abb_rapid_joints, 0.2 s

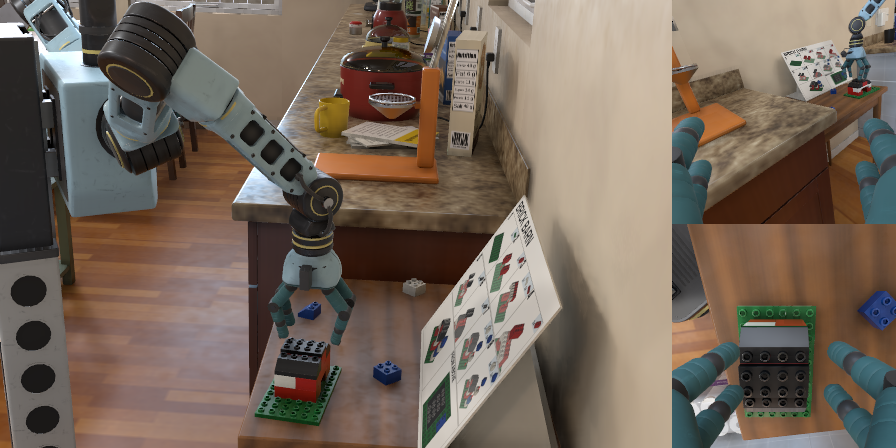R joints 19 131 -53 133 111 -43 43, 268 -430 96, 5 6 -100, 81 -59 0, 63, tips 18 -40 131, 19 40 131, -19 40 131, -19 -40 131. L joints 30 128 -80 119 23 79 117, 283 340 242, 42 -91 -7, -89 -40 -21, 112, tips 19 66 131, 19 -66 131, -19 -66 131, -19 66 131. Torso joints 632. Base. Camera -182 -1474 682, 40 85 -35, 91 -41 3
T_ROB_R: MoveAbsJ [19.1,131.5,-53.0,133.1,111.3,-42.7,42.7], vmax, fine, tool0;
T_ROB_R: g_MoveTo 63.3;
T_ROB_R: Set_thumb [18.5,-39.9,131.3];
T_ROB_R: Set_index [18.6,39.6,131.0];
T_ROB_R: Set_middle [-18.6,39.7,131.0];
T_ROB_R: Set_ring [-18.6,-40.3,130.9];
T_ROB_L: MoveAbsJ [30.3,127.5,-80.3,119.5,22.7,78.8,117.1], vmax, fine, tool0;
T_ROB_L: g_MoveTo 111.7;
T_ROB_L: Set_thumb [18.6,66.1,131.0];
T_ROB_L: Set_index [18.6,-66.1,131.0];
T_ROB_L: Set_middle [-18.6,-66.1,131.0];
T_ROB_L: Set_ring [-18.6,66.1,131.0];
Set_torso [631.9];
Set_base [0.0,0.0,0.0];

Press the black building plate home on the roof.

T_ROB_R: MoveAbsJ [29.9,127.8,-63.2,125.7,123.4,-43.4,24.7], vmax, fine, tool0;
T_ROB_R: g_MoveTo 63.8;
T_ROB_R: Set_thumb [18.5,-40.1,131.3];
T_ROB_R: Set_index [18.6,40.0,131.0];
T_ROB_R: Set_middle [-18.6,40.0,130.7];
T_ROB_R: Set_ring [-18.6,-41.0,130.3];
